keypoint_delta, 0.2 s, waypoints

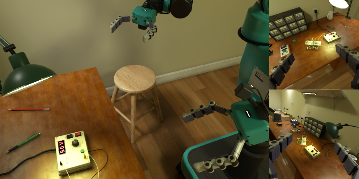R -21 421 757, -45 8 -89, -89 -4 45, 116. L 125 450 332, -87 50 -2, -4 -4 100, 116. Camera 753, 1 66 75, 100 -1 0

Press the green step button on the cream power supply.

R491519455454522521530529494 L500500500500501499500501499
